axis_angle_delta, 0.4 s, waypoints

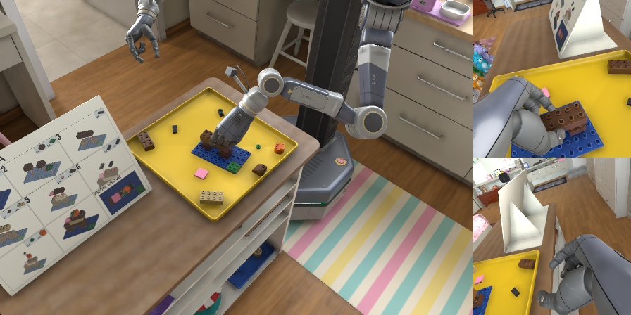R 520 -332 165, 21 79 -57, 97 -25 0, 23, tips 15 20 125, 15 73 125, 7 44 74, -10 41 66, -22 39 59. L 555 10 63, 9 -41 -91, -98 -21 0, 14, tips 15 -27 124, 16 -68 125, 7 -45 63, -10 -42 56, -22 -42 51. Base. Camera 1109 572 916, -49 -42 -77, -68 73 3

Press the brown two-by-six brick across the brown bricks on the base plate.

right position: 0.0 0.0 0.0; rotation: -0.92 -0.33 0.18 0.2; gripper: 2.3; thumb: 0.0 0.0 -0.1; index: 0.0 0.0 0.0; middle: 0.0 0.0 0.0; ring: 0.0 0.0 0.0; little: 0.0 0.0 0.0
left position: -0.2 0.0 -0.6; rotation: -0.08 -0.34 0.94 0.2; gripper: 0.1; thumb: 0.2 -2.0 -0.6; index: 0.3 2.0 -0.6; middle: 0.0 0.0 0.0; ring: 0.0 -0.2 -0.1; little: 0.0 0.0 0.0
base: 0.0 -0.1 0.0
